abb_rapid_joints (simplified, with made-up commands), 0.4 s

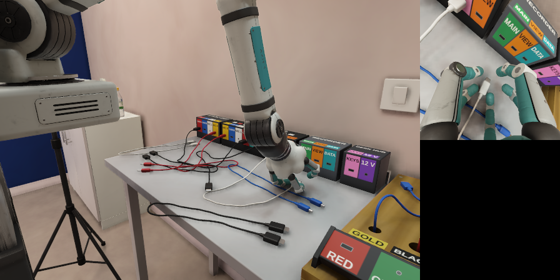R joints 39 56 111 -54 -38 123, 590 -267 34, 73 5 -68, -15 -96 -23, 51, tips 0 -34 147, 31 -10 147, 19 27 147, -19 27 147, -31 -10 147. Torso joints 807. Base. Camera -31 -608 350, 62 72 -29, 75 -66 -3
MoveAbsJ [38.9,55.6,111.0,-53.9,-38.1,122.9], v10, fine, tool0;
g_MoveTo 50.5;
Set_thumb [0.0,-33.6,146.6];
Set_index [30.8,-9.8,146.6];
Set_middle [19.3,26.8,146.6];
Set_ring [-19.4,26.9,146.9];
Set_little [-31.2,-9.9,146.8];
Set_torso [807.1];
Set_base [0.0,0.0,0.0];

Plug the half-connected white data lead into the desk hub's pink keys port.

MoveAbsJ [39.1,56.5,110.7,-53.2,-38.4,122.1], v20, fine, tool0;
g_MoveTo 35.7;
Set_thumb [0.0,-25.2,146.6];
Set_index [22.7,-6.8,146.7];
Set_middle [14.2,19.6,146.6];
Set_ring [-14.4,19.2,146.5];
Set_little [-22.3,-7.3,146.6];
Set_base [0.1,0.1,0.0];
